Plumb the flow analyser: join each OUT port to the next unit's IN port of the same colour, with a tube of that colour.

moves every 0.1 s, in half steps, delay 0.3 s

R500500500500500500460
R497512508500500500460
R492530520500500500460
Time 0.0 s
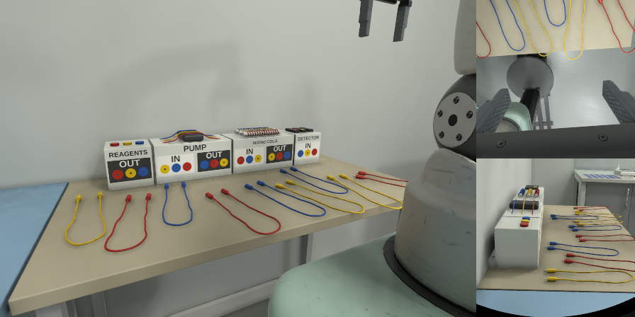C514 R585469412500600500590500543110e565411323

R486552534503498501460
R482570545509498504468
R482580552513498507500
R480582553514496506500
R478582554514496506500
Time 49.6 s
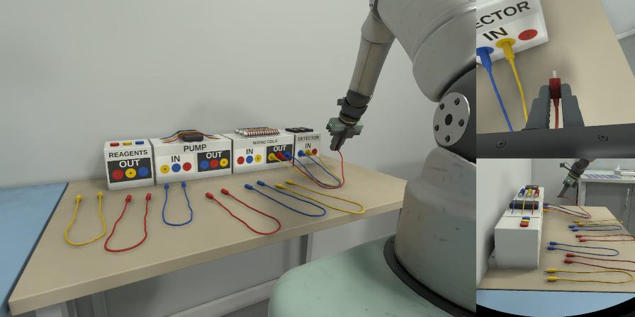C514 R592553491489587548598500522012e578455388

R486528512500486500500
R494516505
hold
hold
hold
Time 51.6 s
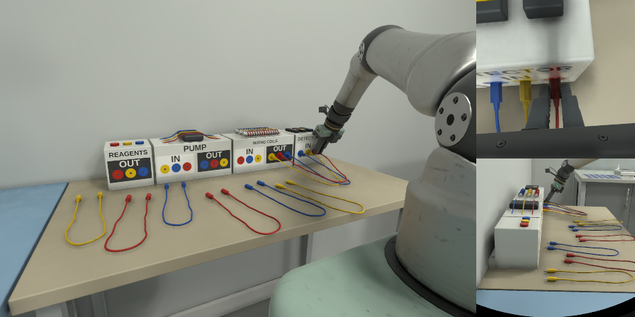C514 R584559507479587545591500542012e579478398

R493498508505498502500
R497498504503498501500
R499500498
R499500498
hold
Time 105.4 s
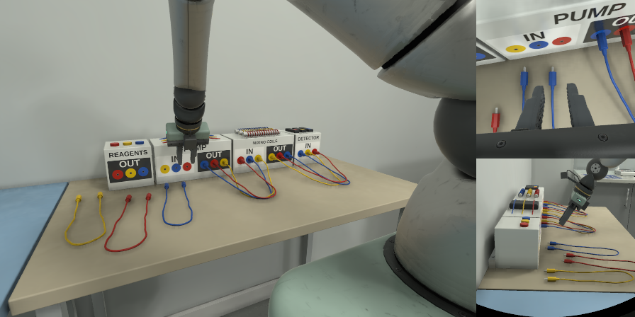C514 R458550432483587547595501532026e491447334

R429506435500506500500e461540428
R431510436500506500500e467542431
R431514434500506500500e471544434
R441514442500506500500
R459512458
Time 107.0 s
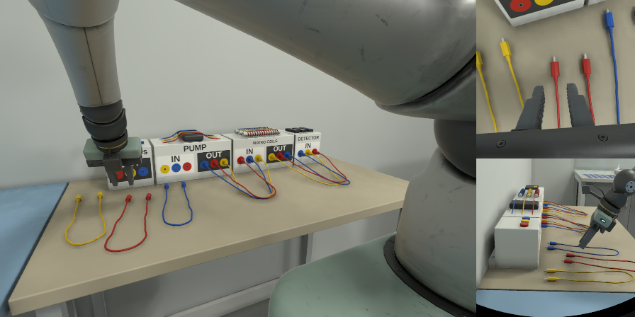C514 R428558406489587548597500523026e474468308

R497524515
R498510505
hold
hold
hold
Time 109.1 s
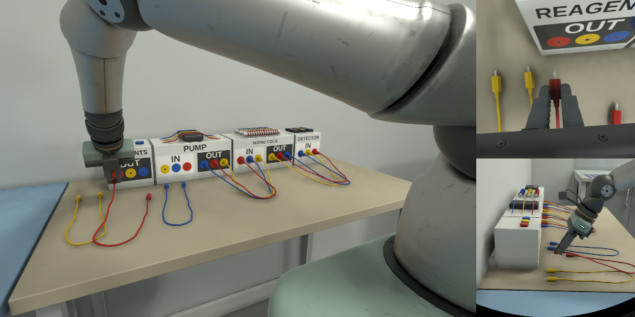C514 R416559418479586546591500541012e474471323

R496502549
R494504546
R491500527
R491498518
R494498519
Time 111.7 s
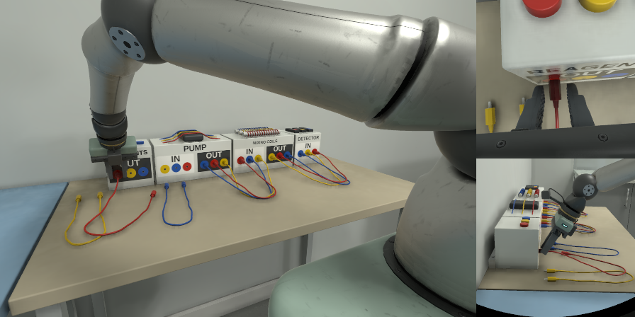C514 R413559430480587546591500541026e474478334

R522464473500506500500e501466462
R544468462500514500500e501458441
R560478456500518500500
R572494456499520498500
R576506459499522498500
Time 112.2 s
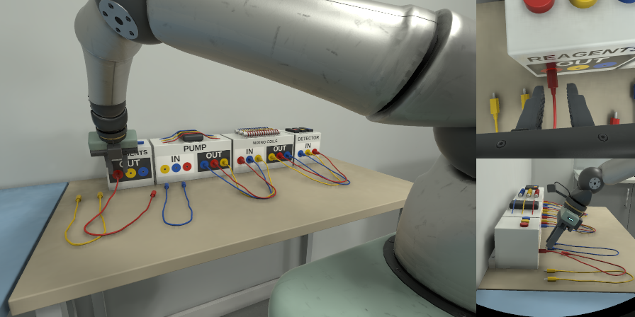C514 R417554426481587546592500538026e475473329

R578512460500522500500
R570510466500520500500
R551508476499516498500
R529506485499510498500
R512502494
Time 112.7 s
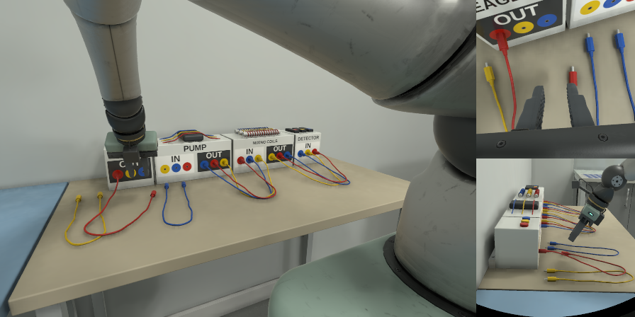C514 R439554413491587549598500518026e477461312

hold
hold
hold
R497524515500498500500
R493548530e483536533
R493562539500498500500
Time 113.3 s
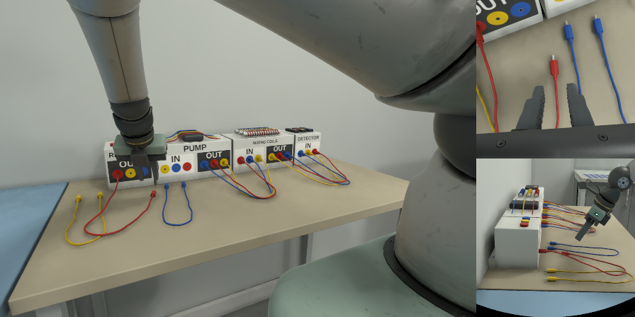C514 R443554411493587549599500513026e478460309

R492562538
R495546530501498502500
R497526515
R500510504
hold
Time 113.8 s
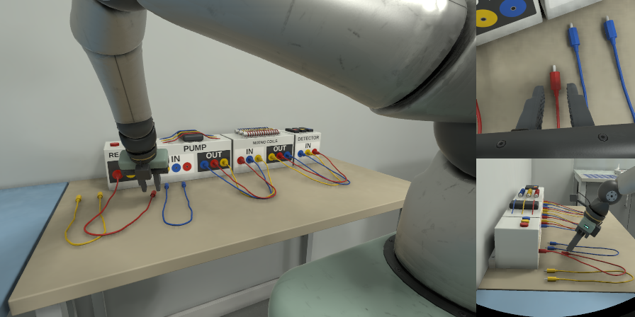C514 R441568420493587549599500515026e474471320

hold
hold
R500500500500500500474
hold
hold
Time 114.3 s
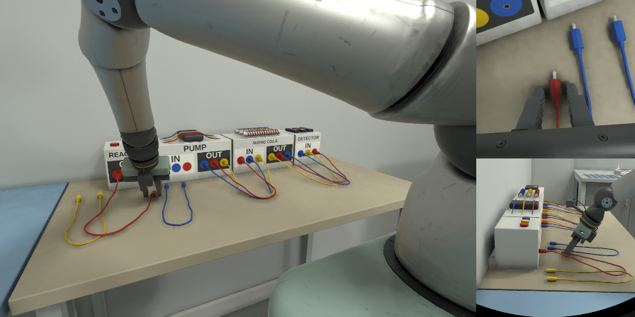C514 R441570421492587549599500515026e474471321

hold
R500496500
R500480500
R500460500
R500442500500496500500
R501432502500492500500
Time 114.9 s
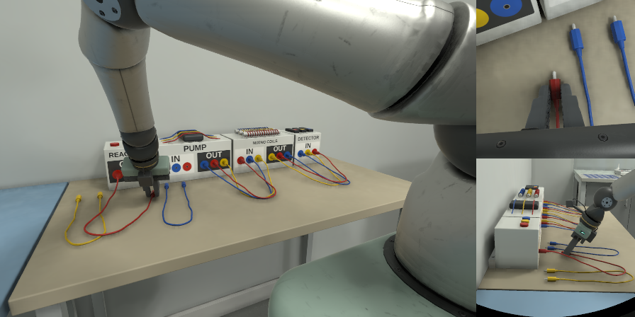C514 R441569421492587549599500515012e474470321

R515436512499490498500
R532450524499488498500
R546470537500486500500e535454538
R555486542500486500500
R559498544500486500500
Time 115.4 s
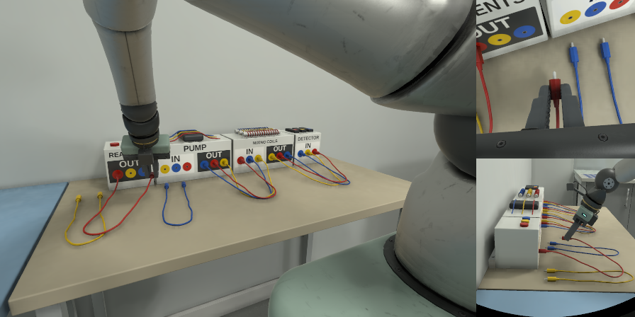C514 R443553423489587549598500522012e481457322

R557506545500486500500
R551522543500486500500
R544534538500486500500
R529536526500490500500
R512530514
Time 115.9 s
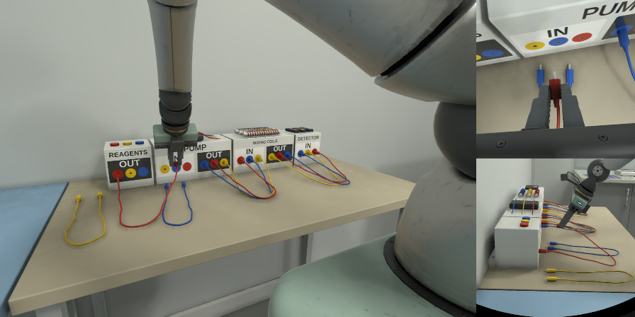C514 R458552435483587547594499535012e493448340

R502518504500498500500
hold
hold
hold
R499502525
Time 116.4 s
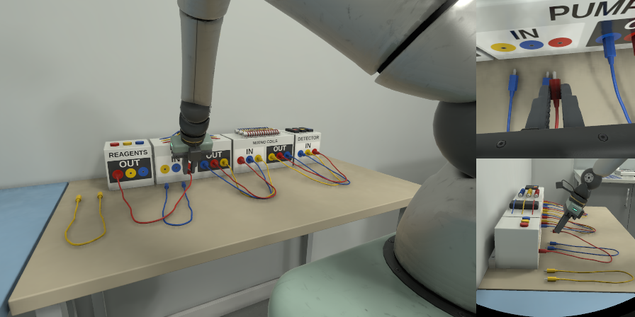C514 R463559440480587546591499541012e497448349

R497502547498500501500
R495502543
R494498528
R492500520
R491500518503500501500
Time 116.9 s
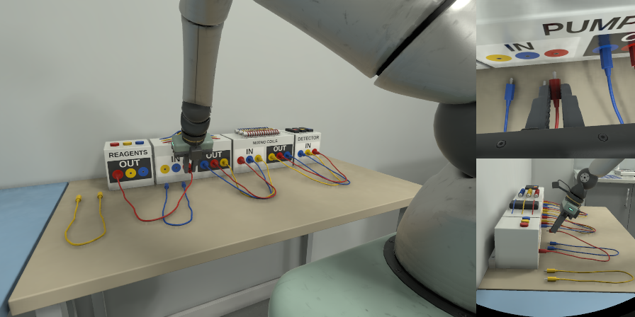C514 R463560446480587545591500541012e497453353

R493498517
R491496522504500503500
R489496526
R487496531508500503500
R486496534
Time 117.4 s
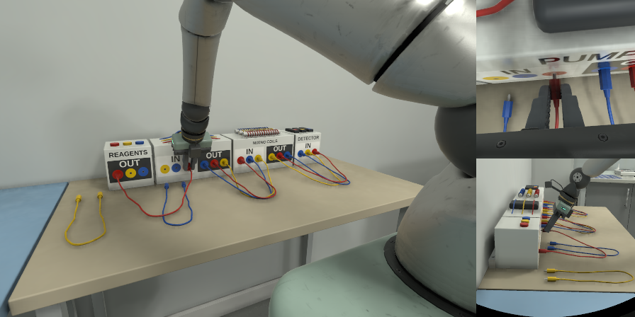C514 R461559450480587545591500541012e496455355

R485494537
R489494531509500504500
R489494528
R494496519506500504500
R497498508505500502500
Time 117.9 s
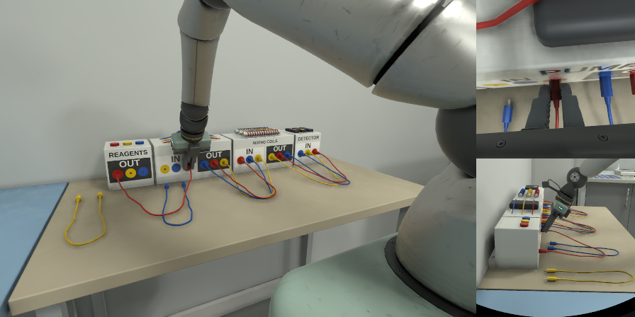C514 R461560452480587544591500541013e495457355

R499498503503500501500e497498495
R501500497
R501500497
hold
hold
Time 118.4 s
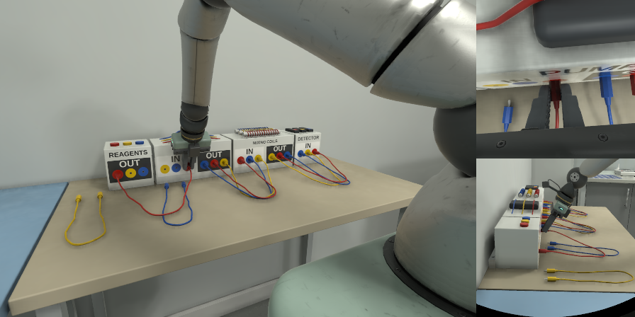C514 R461560452480587544591500541012e495456355

R501500497500500500514
hold
hold
hold
R502492495
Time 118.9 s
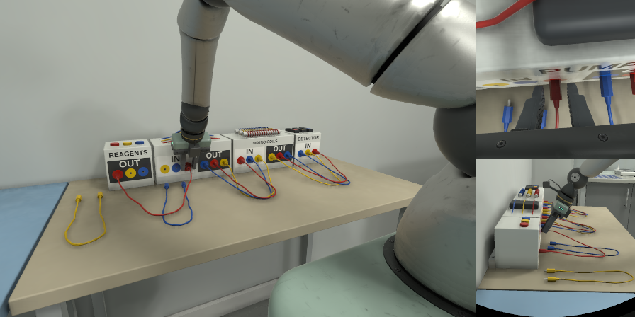C514 R461560452479587545591500541026e495456355

R506476486
R509466473500504500500
R507466456500512500500
R501476441500518500500
R496496430500520500500
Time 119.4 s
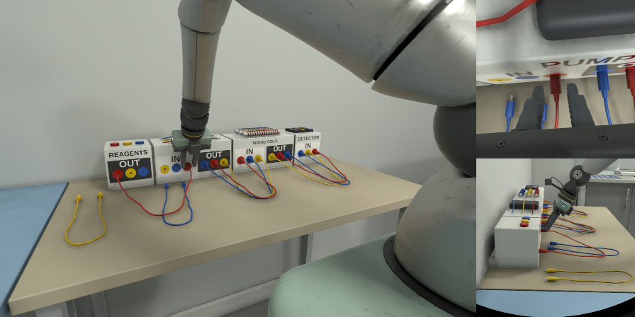C514 R462555448480587545592500540026e496452351

R496512439502520499500
R495514455502516499500
R497510472499508498500
hold
hold
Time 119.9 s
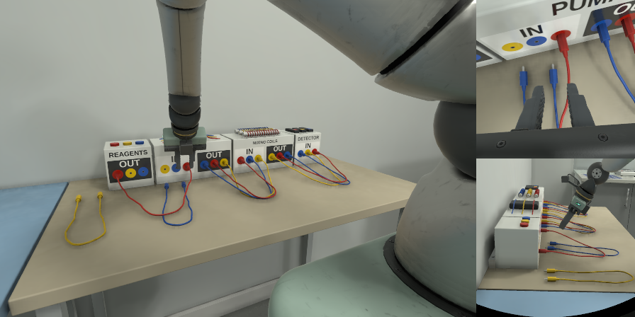C514 R461554432488586549597500524026e489450334

R500500500
hold
R492502515500500500494
R480508540501498502500
R479518547501496502500
R483526533
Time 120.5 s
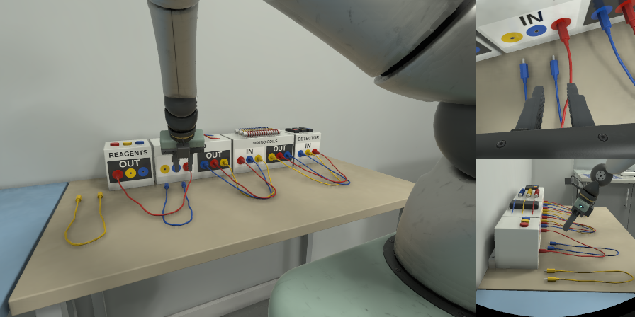C514 R461555432489587549597500523020e488451333

R493534517e490528521
R505542509e494524519
R509538504
R508526503
R504520500
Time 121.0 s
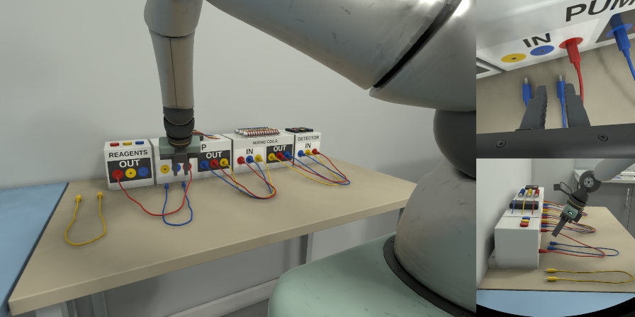C514 R457562440487587549597500525020e486458340

R502524499
R500522500
R500512500
hold
hold
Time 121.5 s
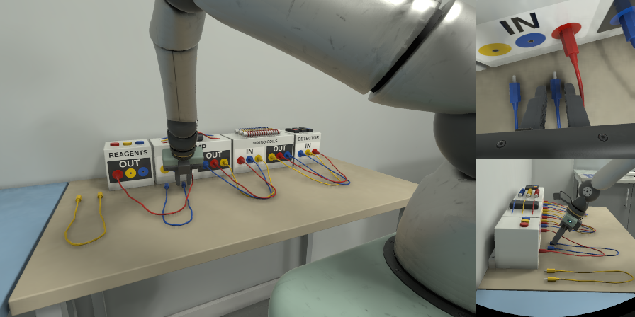C514 R459570440487586549597500525020e486462344

hold
R500500500500500500480
hold
hold
hold
R500490500
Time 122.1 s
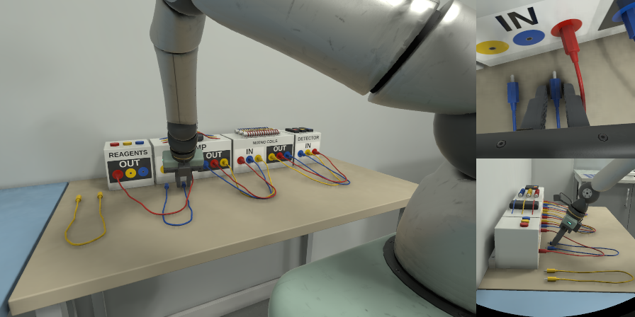C514 R459570440487586549597500525012e486462345

R500474500
R500456500500498500500
R500440500499494498500
R498434496499490498500
R494434492500488500500
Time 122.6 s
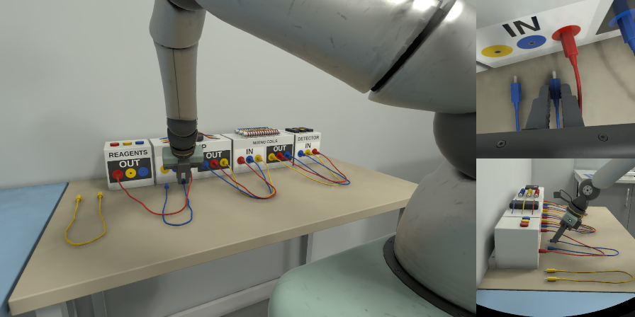C514 R459565440487586549597501525012e486459343

R490462485500486500500
R485506479500482500500
R484534481500486500500
R492536493500492500500
R497526499
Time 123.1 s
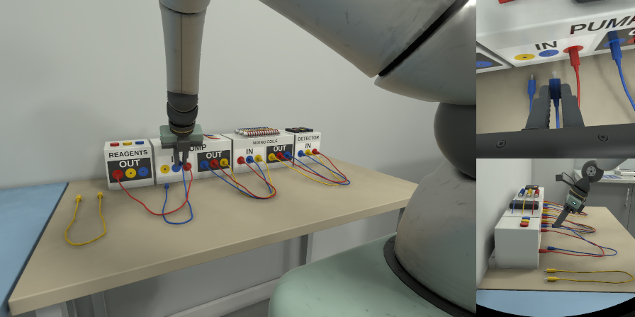C514 R457554437481587546593500538012e492449341

R499510503
hold
hold
hold
R499500525
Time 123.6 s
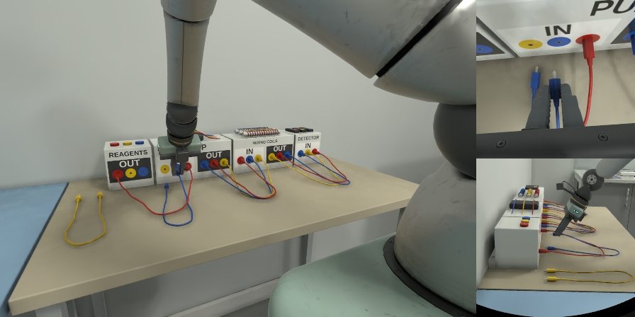C514 R455559436480587546591500541012e492451344

R497500547
R495502543e490528521
R493500526500500500500
R491498518
R494498519
R494498519503500501500
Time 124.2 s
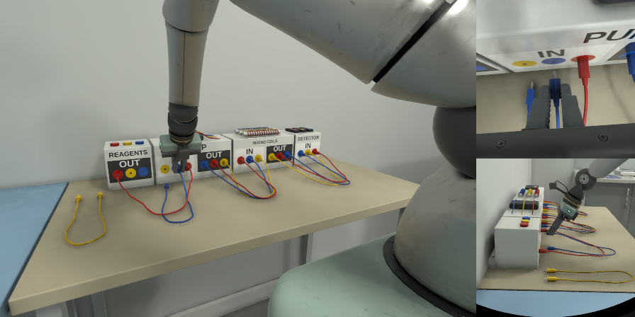C514 R454559444480587545591500541012e491456348

R493498522504500503500
R490498525504500503500
R489496531506500504500
R488496533
R489494535509500504500
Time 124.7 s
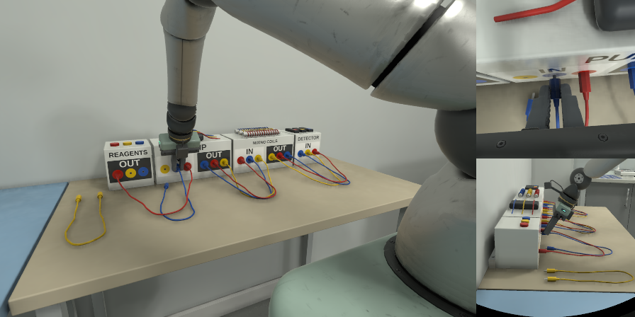C514 R453559447480587544591500541012e490459350

R489492531
R489492528
R494494519508500503500
R497496508505500502500
R499498503
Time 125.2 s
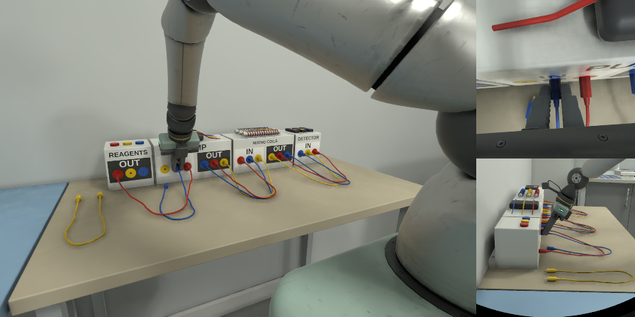C514 R453559448480588544591500541012e490460351

R501498497503500501500
hold
hold
R500500500
hold
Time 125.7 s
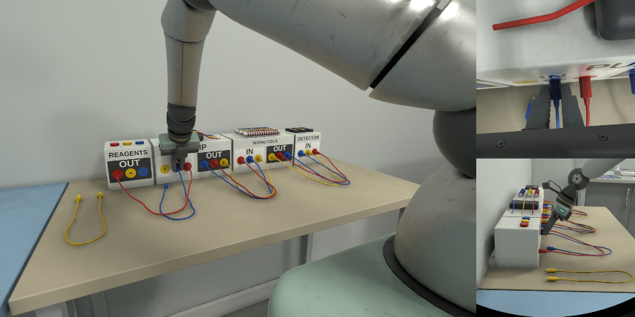C514 R453559448480587545591500541012e490459350

hold
hold
R500500500500500500514
hold
hold
hold
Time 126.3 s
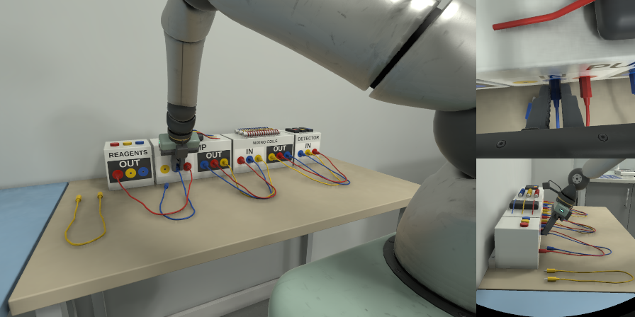C514 R453559448480587545591500541014e490459350

R499498498
R504484491
R510468479
R507460456500506500500
R499466436500514500500
R487482421502518499500
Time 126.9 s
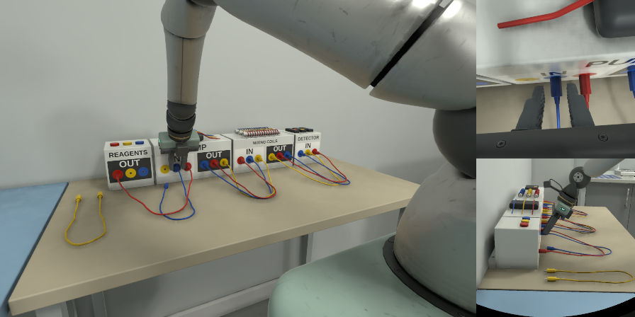C514 R454556446480587545591500541026e491455348

R483496419502520499500
R483504432500516500500
R489504452500510500500
R494504476500506500500
R495502491
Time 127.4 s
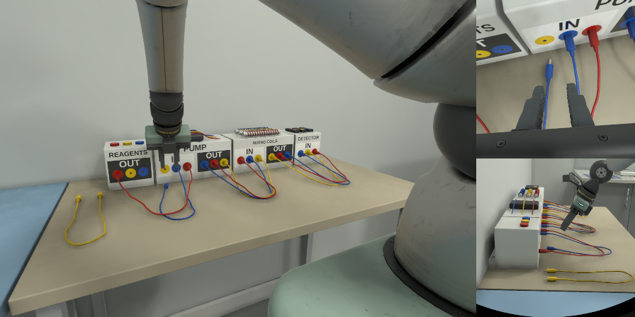C514 R451551426486587548596500527026e486451327

hold
R500500500
R500502500
R494522519500504500500
R488546542499510498500
R483566556499514498500e459588534
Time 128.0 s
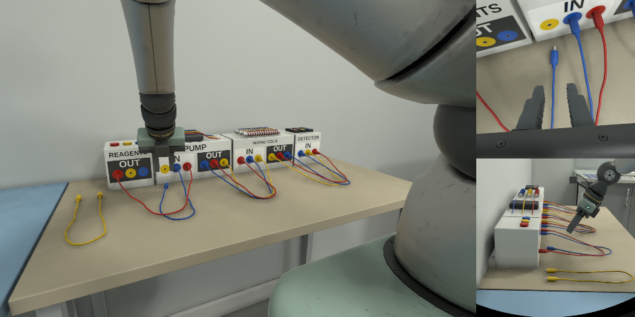C514 R450552423488587549597500524026e484452323

R484572557500514500500
R489560544501510502500
R496538527
R498516510
hold
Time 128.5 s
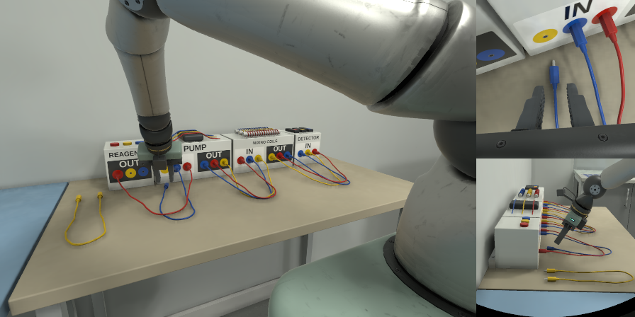C514 R447567435494587549599499514026e476472332

hold
R500500500500500500474
hold
hold
hold
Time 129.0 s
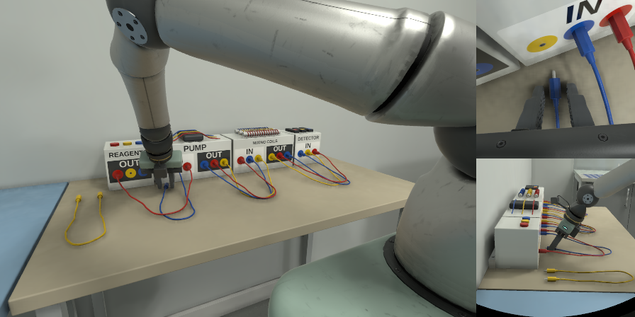C514 R446570437493587549599500513026e476474334

R500498500
R499482498500498500500
R498460496500494500500
R495440494500488500500
R488428490499482498500
R473432478499480498500
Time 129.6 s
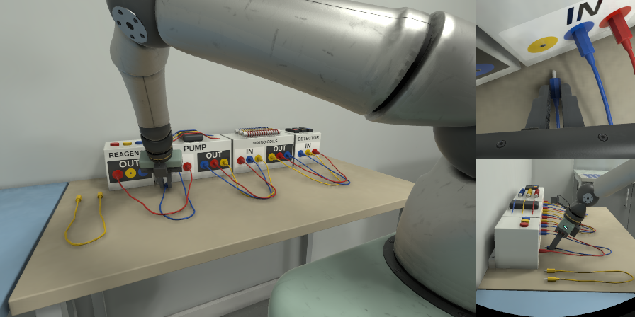C514 R446567437493587549599500515012e477471334

R459450463500480500500
R450486456502480499500
R449522457502480499500e494504483
R463538472500484500500e493514499
R481538489499490503500e496514509
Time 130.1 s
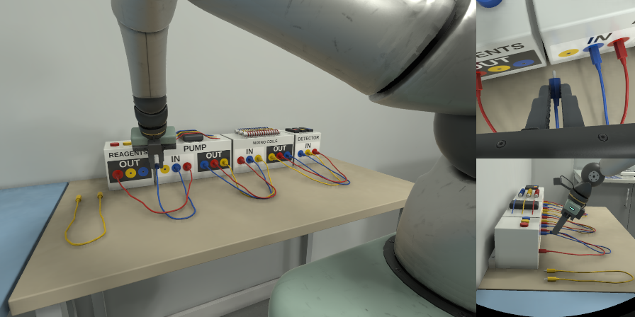C514 R439551430485587548595500532012e481459329

R496524500e498508510
R500510500e500502504
Re501498502
hold
hold
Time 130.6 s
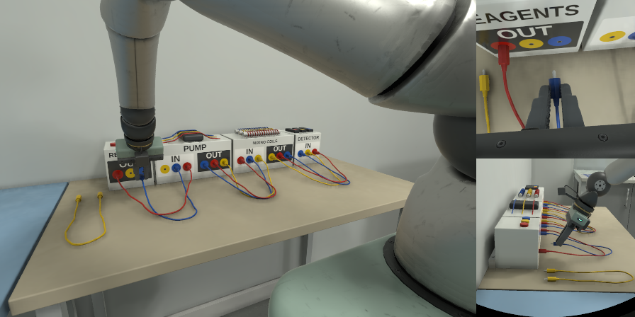C514 R432559425479586546591500541012e480462329

hold
R498498528499500498500
R497498551
R494500546
R491500527500500500500
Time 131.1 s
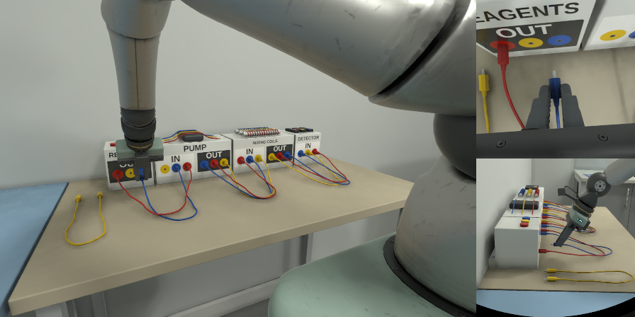C514 R432559428480587546591500541012e480463331

R491500518
R493500517
R494496519503500501500
R493496522504500503500
R493496526506500504500
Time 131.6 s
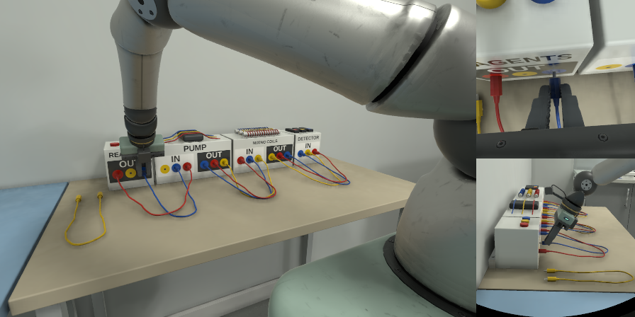C514 R430559436481587545591499541012e479468337

R490494530
R490494530
R490492532509500504500
R490492532
R490492530
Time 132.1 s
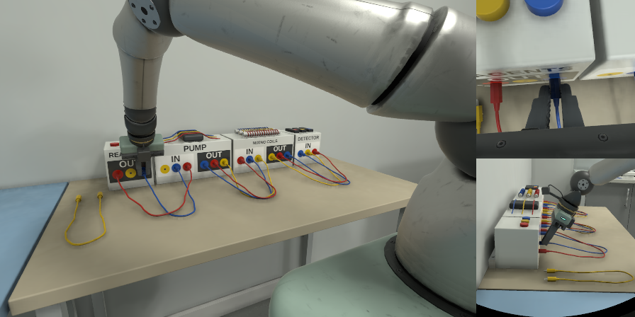C514 R429559437481588544591499541012e479470340

R494494519508500503500
R497496508505500502500
R499498503504500503500
R502498499
R501498497
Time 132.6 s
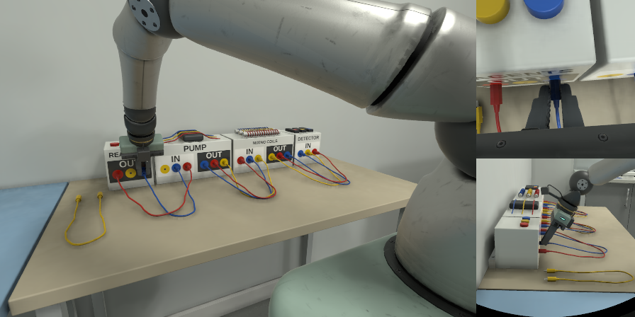C514 R429559438481588544591499541012e479470339

R502498499500502500500
hold
hold
R501500497500500500514
hold
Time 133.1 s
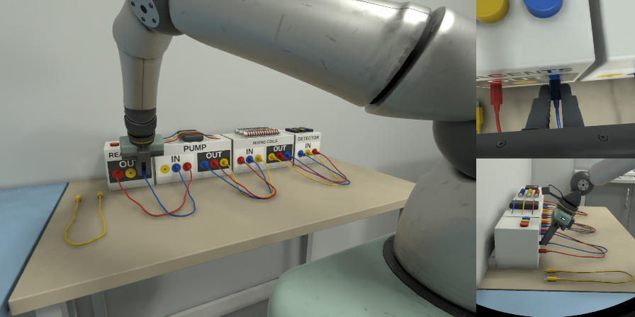C514 R429559438480587545591500541012e479469339

hold
hold
R501496497
R505480488
R504462478
R484458461
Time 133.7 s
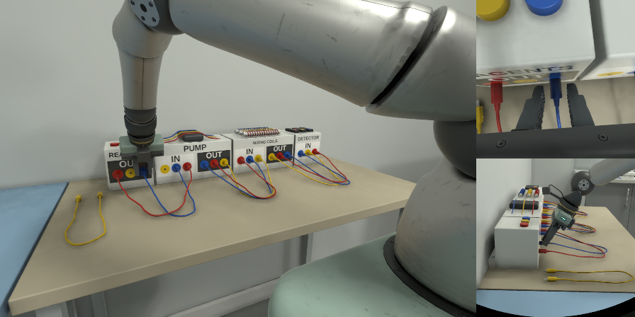C514 R430559437480587545591500541026e479469338

R460466444500498500500
R440478439e482510446
R431492439500498500500e475526452
R424504440
R423504442500498500500
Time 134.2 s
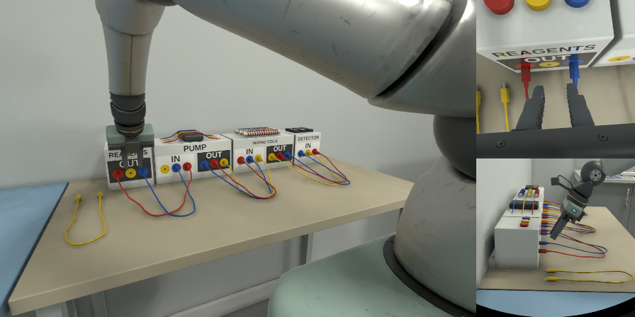C514 R422550425479587545591500542026e478464328

R425510442
R431516443500498500500
R447518453
R466516468501498502500
R483510484
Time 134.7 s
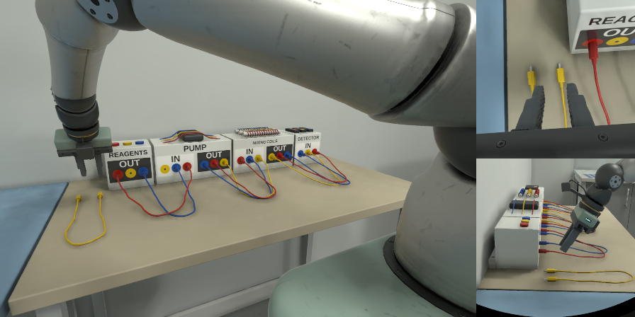C514 R404552410479587545590500543026e473472320

hold
hold
hold
hold
hold
R501500502
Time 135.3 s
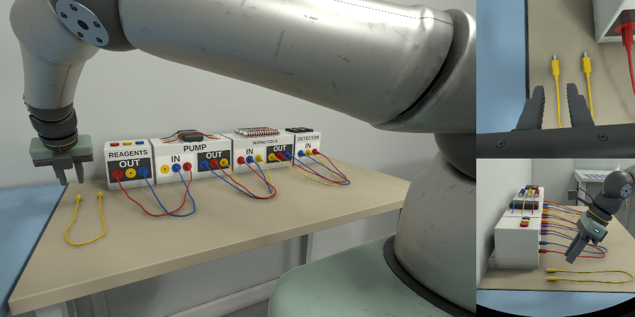C514 R397554404478587545590500544026e471477317

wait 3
R494522514
R487546527500498500500
R483562533
R483560533
R488546524
